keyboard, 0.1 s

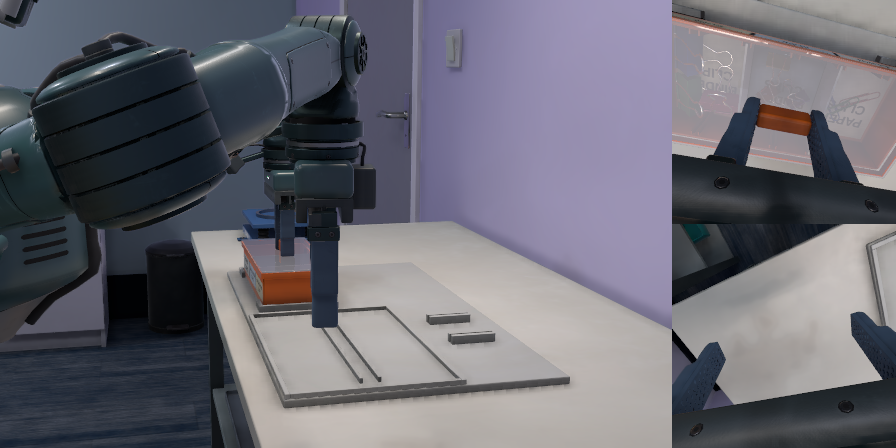R -11 199 751, 0 100 0, -4 0 100, 110. L -80 277 1340, 0 100 0, -22 0 98, 42. Base. Camera 1157, 0 18 98, 100 0 0

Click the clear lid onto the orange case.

L> f3 x10
